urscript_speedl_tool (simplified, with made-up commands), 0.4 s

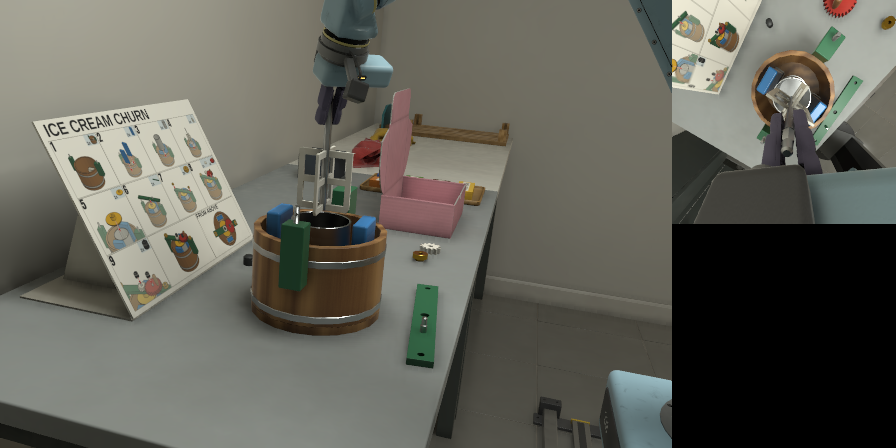R -7 110 920, -18 93 33, 88 0 48, 10. Base. Camera 407, 2 28 96, 100 -7 0

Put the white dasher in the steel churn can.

speedl(in_tool([-0.014, 0.000, 0.043, 0.02, -0.02, 0.01]), a=5)
rq_move(230)
set_base([0.000, 0.000, 0.000])
